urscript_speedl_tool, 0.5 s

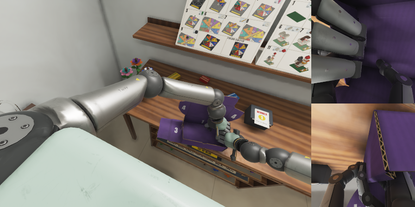R 395 698 284, 9 77 63, -100 4 8, 11, tips 0 -9 144, 23 23 147, 0 20 146, -23 17 146. L 361 703 311, 38 92 0, -89 37 29, 60, tips 0 40 145, 23 -38 147, 0 -38 146, -23 -38 147. Base. Camera 1501, 0 81 58, 100 0 0

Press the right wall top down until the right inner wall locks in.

speedl(in_tool([0.000, 0.001, 0.000, -0.01, -0.01, 0.00]), a=5) # right
rq_move(255) # right
set_thumb([0.000, -0.002, 0.001]) # right
set_index([0.000, 0.000, 0.000]) # right
set_middle([0.000, 0.000, 0.000]) # right
set_ring([0.000, 0.000, 0.000]) # right
speedl(in_tool([-0.010, -0.028, -0.074, 0.00, 0.00, 0.00]), a=5) # left
rq_move(104) # left
set_thumb([0.000, 0.006, 0.002]) # left
set_index([0.000, -0.013, 0.002]) # left
set_middle([0.000, -0.012, 0.001]) # left
set_ring([0.000, -0.008, 0.000]) # left
set_base([0.000, 0.000, 0.000])
